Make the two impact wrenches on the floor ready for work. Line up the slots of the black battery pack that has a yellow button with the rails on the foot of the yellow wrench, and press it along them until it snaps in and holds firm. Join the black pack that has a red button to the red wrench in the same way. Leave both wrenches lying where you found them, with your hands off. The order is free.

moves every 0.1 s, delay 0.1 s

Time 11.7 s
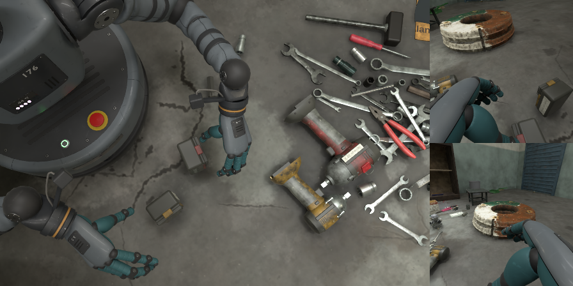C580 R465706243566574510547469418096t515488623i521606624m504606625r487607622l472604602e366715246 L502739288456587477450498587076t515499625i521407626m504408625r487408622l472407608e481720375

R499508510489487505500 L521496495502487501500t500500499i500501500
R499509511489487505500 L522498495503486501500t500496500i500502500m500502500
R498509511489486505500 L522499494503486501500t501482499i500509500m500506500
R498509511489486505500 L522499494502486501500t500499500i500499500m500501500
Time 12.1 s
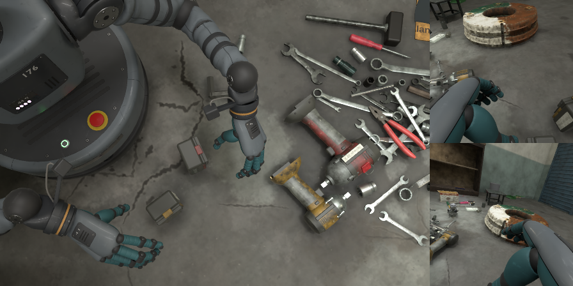C580 R464710248558581509565461435096t515488623i521606624m504606625r487607622l472604602e362711244 L512738286459587472434493575070t515495625i521410626m504409625r487409622l472408608e484720371

R499509510489487505500 L521500495502485501500t500506500i500498500
R499510510489487505500e497490492 L521501495503484501500t499512499i500496499
R498510511489487505500 L521502494503484501500i500499499
R498510512489487505500 L522502494503484501500
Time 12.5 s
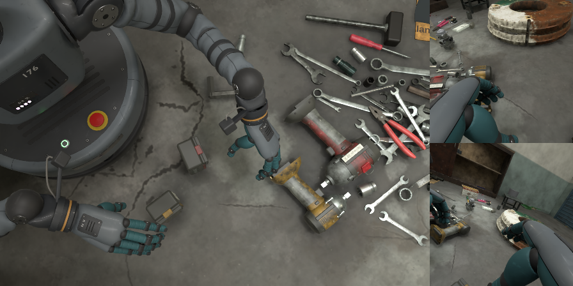C580 R463715252549587506580458457096t515488623i521606624m504606625r487607622l472604602e359707241 L522738283464587466419489557070t515496625i521410626m504410625r487409622l472408608e486720366

R499510512489486505500 L522503494503483502500
R499510511489486505500 L521504494503483502500
R499511510489487505500 L521504495503483501500
R499511511489487505500 L522505495504483501500
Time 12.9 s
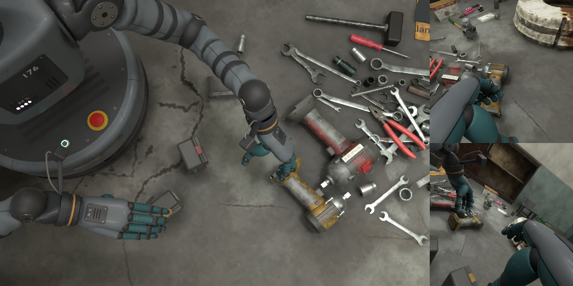C580 R462719257541591500590459482096t515488623i521606624m504606625r487607622l472604602e360704239 L532740280471588462407484534072t515497624i521410625m504410625r487409622l472408608e488721359

R499511511489487505500 L521506494504482501500
R498512511489487505500 L521506494503482501500
R498512511489486505500 L520507494503482502500
R499512510489486505500 L520507494503482502500
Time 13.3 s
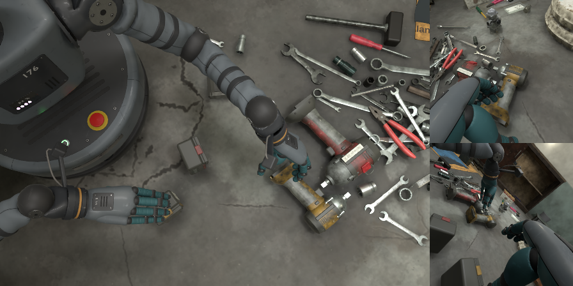C580 R462725262534594492594466507096t515488623i521606624m504606625r487607622l472604602e362702237 L542743277479589460402480507072t515497624i521410625m504410625r487409622l472408608e490720351

R499512510489487505500 L519508494504482501500
R499512509489488505500 L518508495504482501500
R499513509489487505500 L517509495503482501500
R499514509489487505500 L517510494503482501500
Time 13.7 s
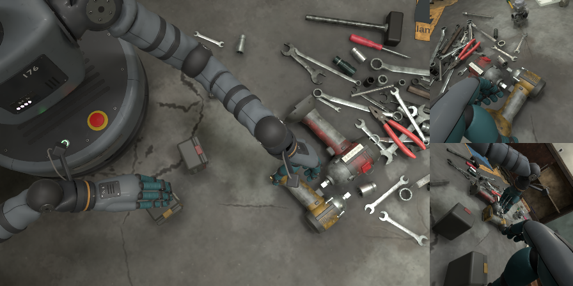C580 R461731266529594482592477531096t515488623i521606624m504606625r487607622l472604602e366701236 L550747275487591460405478479072t515497624i521410625m504410625r487409622l472408608e492718340

R500514508490487505500 L516511494503482501500
R500515507490487505500 L514512495504482501500
R500514505490488504500 L511512496503484501500
R500513504491490504500 L508510496502486501500
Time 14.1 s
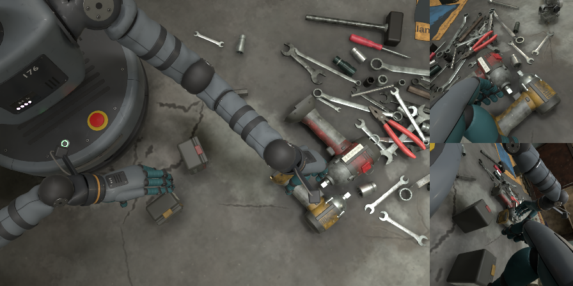C580 R461737268527592472585491551096t515488623i521606624m504606625r487607622l472604602e371700235 L557753272496593463415477453072t515497624i521410625m504410625r487409622l472408608e493714329

R501510502493493503500 L505509498502489501500
R501508501496495502500 L502507499502493500500
R500505500498497501500 L500504499501496500500
R500502500499498500500
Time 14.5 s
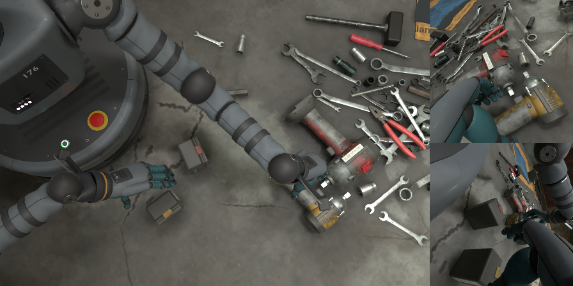C580 R462741269526591467580499560096t515488623i521606624m504606625r487607622l472604602e375699234 L559757271500594465423478441072t515497624i521410625m504410625r487409622l472408608e493710323

L500499500
hold
hold
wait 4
R502505497t500505501i500495501m500495500r500495500l500497502 L500505500t500498500i500501500r500505500l500504501
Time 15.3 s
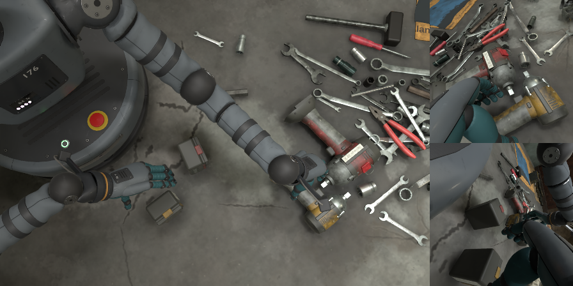C580 R462742269526591467579500561096t515488623i521606624m504606625r487607622l472604602e375699234 L559757271500594465423477440072t515497624i521410625m504410625r487409622l472408608e493710322

R505512494500501500500 L500512499t501488501i500506501m500503500
R506517493i500495501m500495500r500495500l500497502 L499518497t500496500i500503500m500502500r500501500
R506519492t500505501m500499500r500497500l500498501 L500520496t500493500i500504500m500502500r500502500
R506521492t500510502i500495501m500498500 L500521496t501481497i500511499m500506499
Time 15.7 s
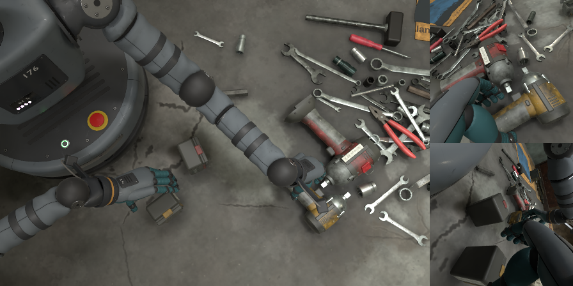C580 R464747266526591467580500560092t515493624i521600625m504601625r488601622l472601604e375701235 L559763270499594465423477440062t515490624i521414625m504412625r487412622l472412609e492710321

R506520492t500501500i500499500 L499521496t500498500i500502500m500501500
R505517493e503502502 L499518496t500507500i500498500m500501500
R504513495i500502499e503501501 L498516496500500500500t499513501i500497500
R503510496 L498512498
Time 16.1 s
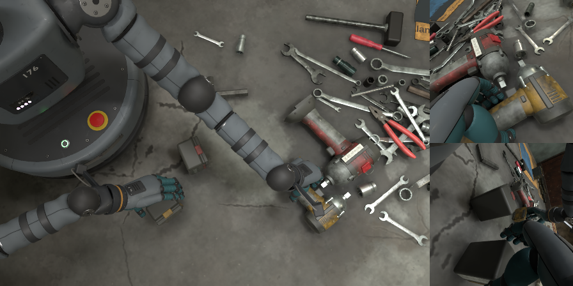C580 R466756263526591466580500561088t515496625i521598626m504600625r488600622l472600605e376703236 L560772269500594465423478440059t515488624i521414625m504414625r487414622l473412609e492707317

R501507498t500499500i500501500 L498510499t500502500
R501503499
hold
Ll498501500
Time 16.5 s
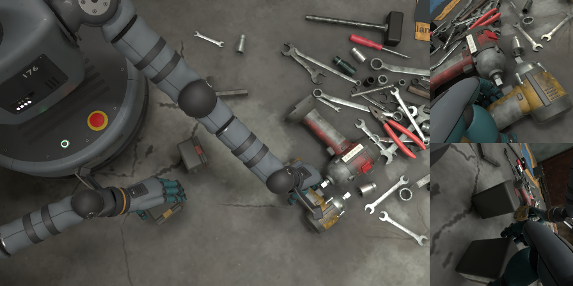C580 R467758262526591467580500561090t515494624i521600625m504600625r488600622l472600605e376703237 L560774268500594466423478441063t515492624i521414625m504414625r487414622l474411609e493703313

Rt500503500i500497500m500497500r500497500l500501500 Lt500497500i500504500m500503500r500503500l498504500
Rt500508500i500492500m500492500r500492500l500497502 Lt500491500i500501500m500508500r500508500l499509500
Rt500512500i500489500m500488500r500488500l501492504 Lt500488500m500512500r500512500l499512500
Rt500511500i500489500m500488500r500488500l501490504 L498503502t500489500m500512500r500512500l498512500
Rt500511500i500501500r500493500l501491503 Lt500494500m500499499r500512500
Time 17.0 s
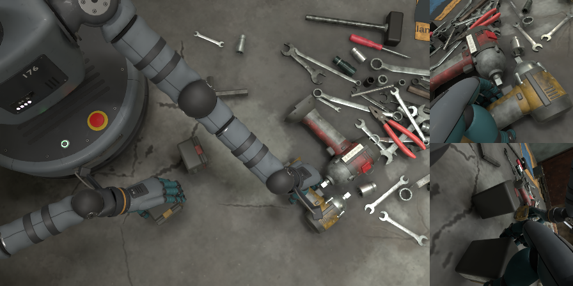C580 R467758262526591467580500561075t515502625i521592626m504592625r488592622l472597606e377703237 L560774268500594466422478441052t515484624i521414625m504420626r487422622l475421609e493703313

Rt500514500i500495500m500498499r500499500l500495501 Lt501488498i500508500m500503498r500498500l498499500
Rt501530498i500486500m500495499r500497500 Lt502472493i500516499m500507497r501496499l498497500
Rt502543493i499478499m500490499r500495500 Lt504461487i499522497m500512497l498498500
Rt502541493m500489499 Lt503464488r501502499l498503501
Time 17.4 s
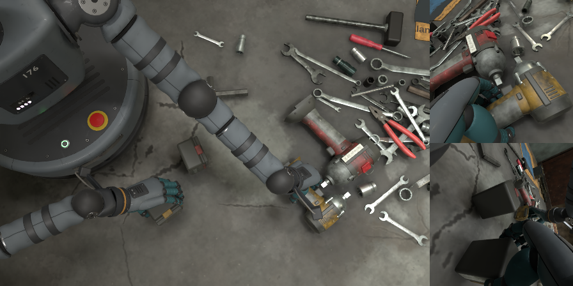C580 R467758262526591466580500561071t515504624i521590625m504591625r487590622l473588609e377703237 L560774268500594466422478441048t515481624i521416625m504421625r487424622l475421609e493703313

Rt502542492i499477499m500487499l500499500 Lt503463487i499524497m501515497r500505499l498505501
hold
R500499500 L499501502m501514497r500504499l498503500
Lr500504500
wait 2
Lr500504499l498504500
hold
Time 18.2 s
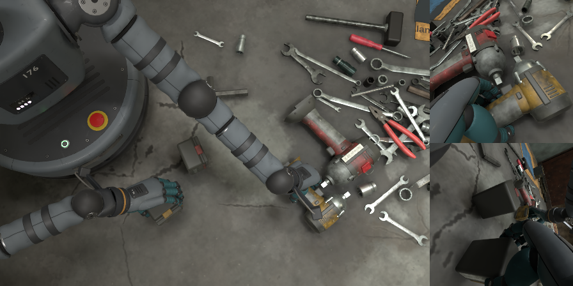C580 R467758262526591466579500561070t516506625i521591626m504591625r487591622l473587609e377703237 L560775268499594466422478441045t515480624i520417625m504423626r487425621l475422609e493703313

R500499501
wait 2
R500489501 L499488502
R501479501 L499474502
R502468500497499500500t499540492i500476498m501486498r501494500 L502456500
R502464501494496501500 L503447497
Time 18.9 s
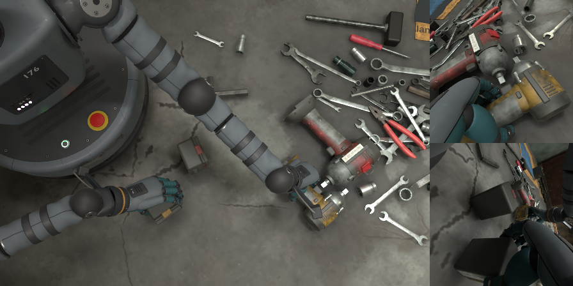C580 R467755262525591467580500561070t518506625i520591626m504591625r487590622l473587609e377702236 L559772269498594467423477440046t516480624i519416625m503422626r487425621l474422609e492707316

R503468504490493502500 L501450499t500464487i501525496l499504500
R502477504487491503500 L499459499
R502483504486490504500 L497469498499499498500
R502485504486490504500t497540492 L494476496498497499500
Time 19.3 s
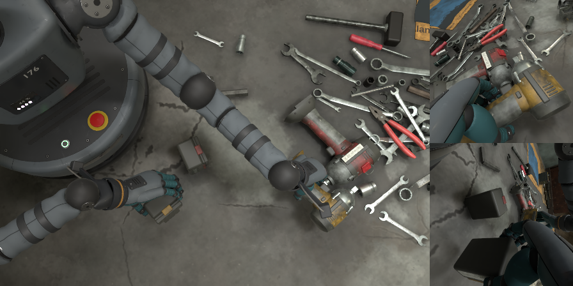C580 R468742263526587457573512567070t517506625i521591625m504591625r488590622l473587609e383695233 L558754268499594466423477440046t516480624i520416625m503422626r487425621l474423609e493708319

R502487505486490503500 L492479495498495500500
R502489504485490503500 L492480495498493500500
R502491504485490503500 L491482495498491500500
R502491504486490503500 L490484494498491500500
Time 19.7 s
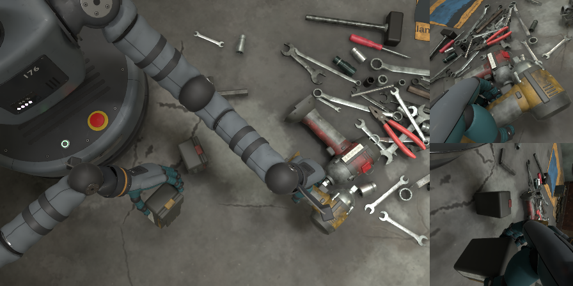C580 R469737264528577443561531573070t517506625i521591625m504591625r488591622l473587609e391689233 L555746266500593464428475435046t516480624i520416625m503423626r487425621l474423609e492707317

R501493504486490504500 L489486494497490500500
R501494503485490504500 L489487494497489500500
R501494503485490504500 L489488494498489501500t499464487r501504499
R501495502486490504500t496540492 L489489494498489501500
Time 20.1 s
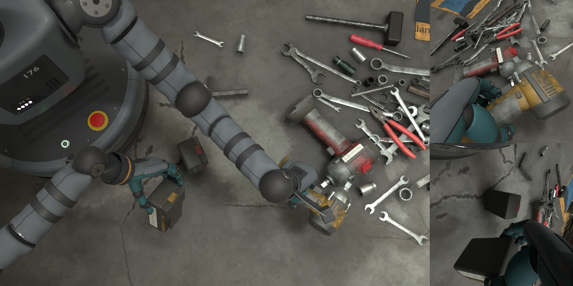C580 R470734265533566432547550572070t517506625i521591625m504591625r488591622l473587609e399685234 L551741264504592462440471425046t516480624i520416625m503423626r487425621l474423609e490706313

R501496502486490503500 L488489494497489501500
R501496502486490503500 L488490493497489501500
R501496501485490504500 L488490493498488501500
R501497501485490504500 L488491494498488501500
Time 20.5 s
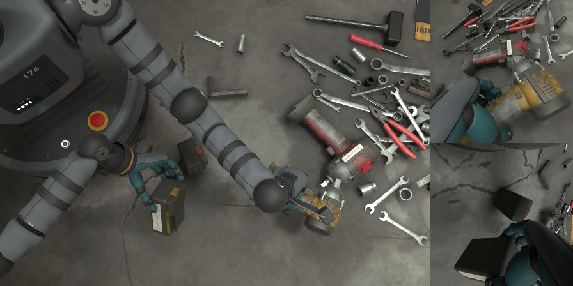C580 R471732266541553426532568566070t515506625i521591625m504591625r488591622l473587609e405680236 L546738261507591459455467417046t515480624i520416625m503423626r487425621l474422609e488704309

R501498501486490503500 L488491494497488501500
R501498500486490503500 L488492494498487501500
R501498499485490503500 L488492493498487501500
R501498499485490504500 L488493493498487501500
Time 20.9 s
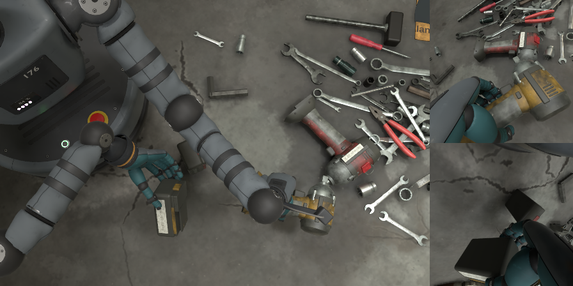C580 R472731266550539423518582554070t515507625i521591625m504591625r488592622l473587609e411677239 L541736258512590458473462411046t515480624i520416625m503423626r487425621l474422609e486701304

R502499499486490504500e511490507 L488493493498487501500
R502499498485490503500 L488493494497487501500
R502499498485490503500 L488493494497486501500t498464487i501524496
R501499498486490504500t500539492 L489493494498486501500
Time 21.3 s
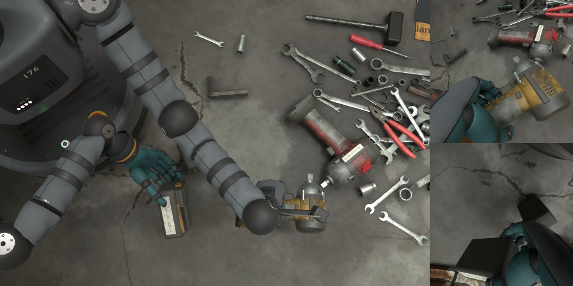C580 R474731265560526424506593536070t514507625i521591625m504592625r488592621l473587609e416673242 L536735254517589458492458409046t515480624i520416625m503422626r487425621l474422609e483698300

R502499497486490504500e505501504 L489494494498486502500e501490495
R503499496485490503500e502508503 L489495494498486502500e502492499
R503500496485490503500e501510502 L490494495498485501500e502493498
R504499496486490503500e500509501 L489494495497485502500e501493497
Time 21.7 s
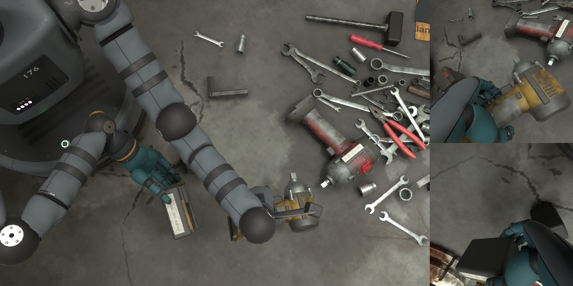C580 R475731264570514430495599515070t514507625i521591625m504592625r488592621l473587609e418673244 L532734251523588459514455412045t515480624i520416625m503423626r487425621l474422609e483695298

R505499496486490503500e499509501 L490495495497485502500e501492497
R506499494486491503500t501539493i500475499e498509500 L491496496498486502500e501492497
R506500495488492503500e497510499 L494496497498487502500e498493495
R506499495490493502500e497509499 L496495498498489501500e492493491
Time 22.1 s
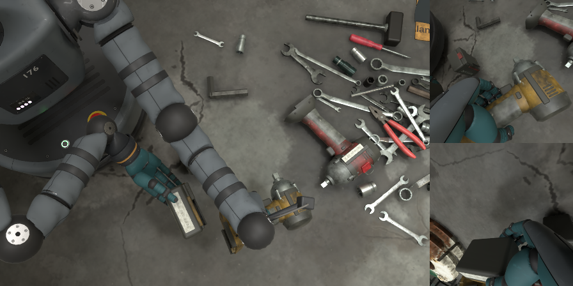C580 R478731262579505439488599493070t514507625i521591625m504592625r488592621l473587609e418677244 L528734249529587461535452420045t515480624i520416625m503423626r487425621l474422609e483692297

R506498497494496501500e498505500 L497495499499492500500e491493490
R505498498t502539492 L498496500500494500500e493492493
R503498499 Le497494496
hold
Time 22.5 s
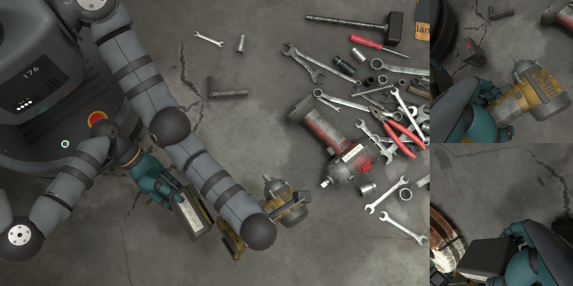C580 R481731261583502444486598483070t514507625i521591625m504592625r488592621l473587609e417679244 L527734248532587462547451427045t515480624i520416625m503423626r487425621l474422609e480690294

hold
hold
R504497493499497498500e493503495 L498496501
R509497487498494498500t503539492i499474498e487504490
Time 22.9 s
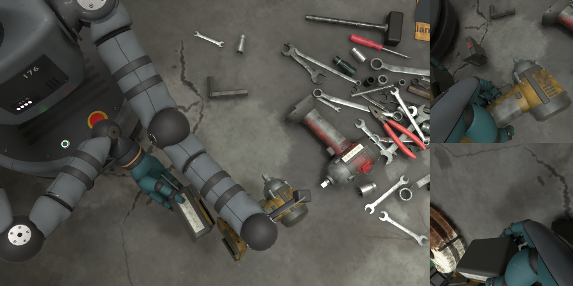C580 R481731260583502445486598484070t514507625i521592625m504592625r488592621l473587609e417679244 L527733248532587462548451427045t515480624i520416625m503423626r487425621l474422609e480689294

R510497488e491502493
R509497493e497501498
R507496494
R505495495 Lt497464487l500505500
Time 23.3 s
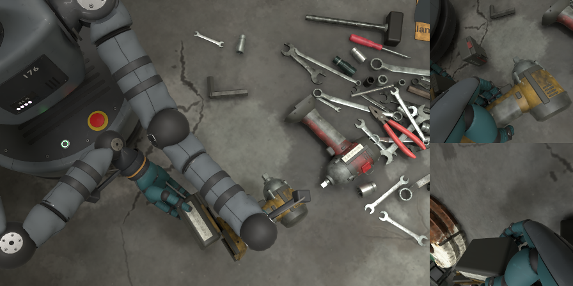C580 R485730256586501448488598482070t515507625i521592625m504592625r488592621l473587609e414680241 L527733248532587462547451427045t515480624i520416625m503423626r487425621l474422609e480690294

R503494497498499498500
R502495499496499497500
R501500498492498495500e499511502
R501505496489497493500e496520502
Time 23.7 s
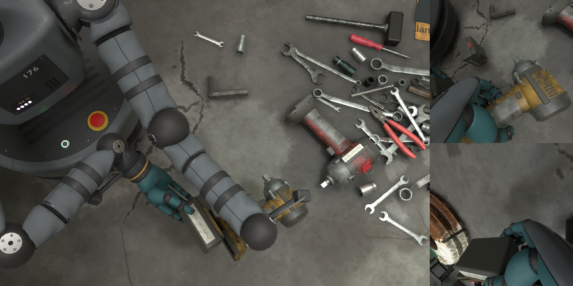C580 R487729254586497449490597478070t516507625i521592625m504592625r488592621l473587609e414679241 L527733248532587462547451427045t515480624i520416625m503423626r487425621l474422609e480690294

R501506494489497493500e495520502
R502504494491498494500e496515502
R504500494495500495500e497511502
R505498495498502497500e498510503
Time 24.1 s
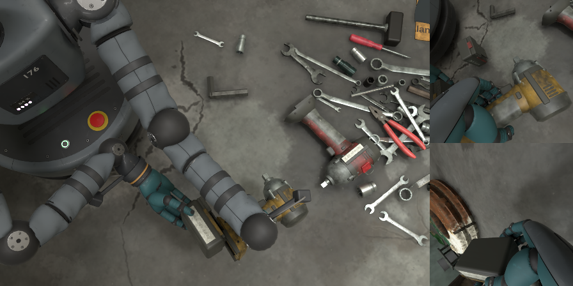C580 R487731252587484453498593464070t516507625i521592625m504592625r488592621l473587609e412687242 L527733248532587462548451427045t515480624i520416625m503423626r487425621l474422609e480690294

R504497497500502498500
hold
hold
R504497496499501498500
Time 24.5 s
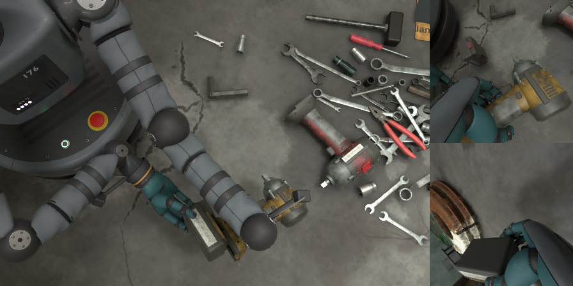C580 R489731251585482451499593464070t515507625i521592625m504592625r488592621l473587609e411689243 L527734248532587462548451427045t515480624i520416625m503423626r487425621l474422609e480689294

R508496492499503497500
R508495491
R507494490
R508494489
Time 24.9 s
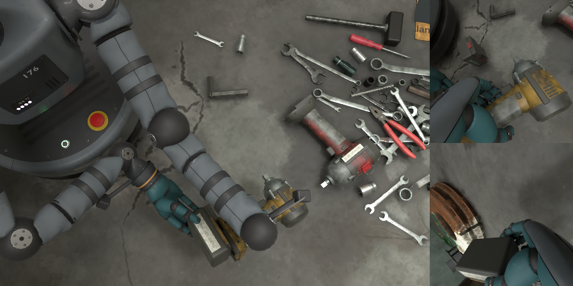C580 R491730248584481448499593464070t516507625i521592625m504592625r488592621l473587609e412689244 L527733248532587462548451427045t515480624i520416625m504423626r487425621l474422609e480689294

R508494489
R506495491
R505495493
R504496495
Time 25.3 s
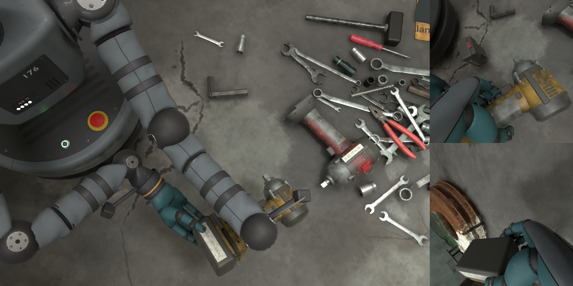C580 R494729243584481448499593464070t516507625i521592625m504592625r488592621l473587609e412687242 L527734248532587462548451427045t515480624i520416625m504423626r487425621l474422609e480690294

R503496496
hold
R501497499
R499498503
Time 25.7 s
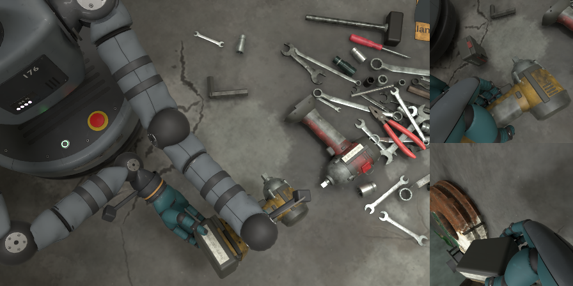C580 R495728242584481449499593464070t515507625i521592625m504592625r488592621l473587609e412687242 L527733248533587463548451427045t516480624i520416625m504423626r487426621l474423609e480689294

R497499506
R496501507
R496501507
R497500506t500538493m500484499
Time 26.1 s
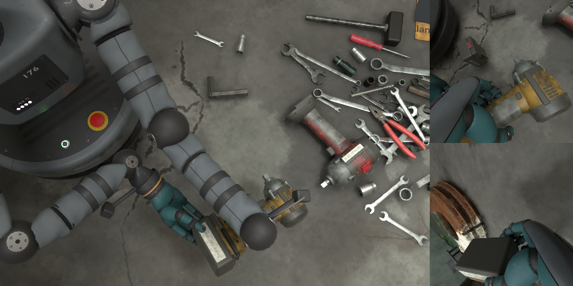C580 R493729244583481448499593464070t516507625i521592625m504592625r488592621l473587609e412687242 L527734248532587462547451427045t514480624i520417625m504423626r487425621l475422608e479690294

hold
hold
hold
R501498499
R503497496500499500500t500529496i500480500m500488499r501494500
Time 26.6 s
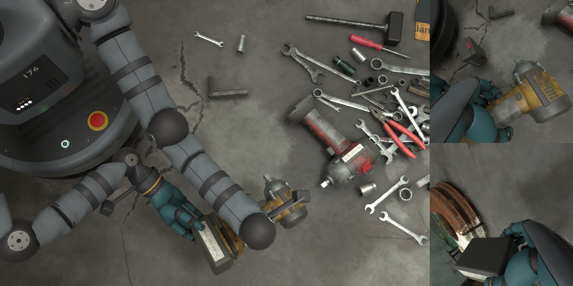C580 R493729244583481448499593464070t516507625i521592625m504592625r488592621l473587609e412688243 L527734248532587462546451427045t513480624i520417625m504423626r487425621l475421608e479690294

Rt500510500i500493501m500496500r500498500
R501498499t500499500i500501500m500501500r500501500 Li501523496m501514495r501504500l498505501
Rt500499500i500501500m500501500r500501500l500502500
Rt500498500i500501500m500501500r500502500l500501500
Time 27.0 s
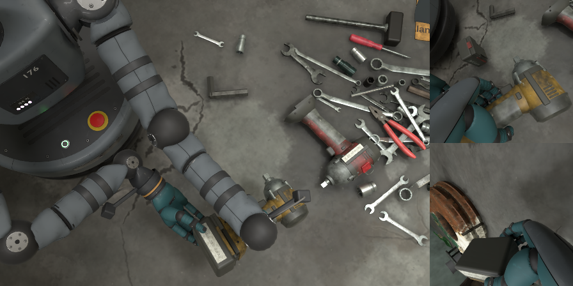C580 R494729243584482448498593464073t516506625i521594625m504594625r487594621l473587609e412687242 L527734248532587462547451427045t514480624i521417625m504423626r487425622l474422609e480690294

Rt500497500i500501500m500501500r500502500l500503500
Rt500494499i500503500m500504500r500505500l500506499 Li501522497m501513496r500505499l500504500
Rt499488499i500507500m500510500r500511500l500510496
Rt499488499i500506500m501512500r500508500l500509496
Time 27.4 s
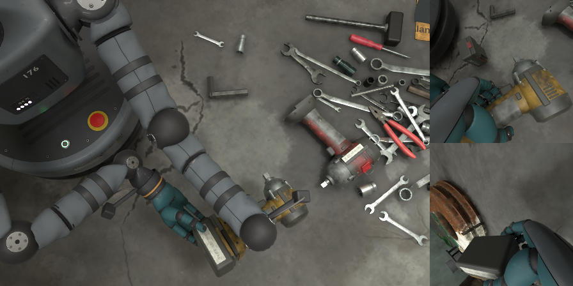C580 R494729243584481449499593464083t516501624i521600624m504599625r487598621l472593608e412687242 L527734248532587463547451427045t514480624i521417625m504423625r487425622l474422609e480690294

Ri500503500m501508500r500506500l501505498
Rt500497500i500502499m500501500r500501500l499506497
Ri500500499m500497500r500498500 Lt500464488l499504500
R499499501t500498500i500499500m500498500r500499500l499504498
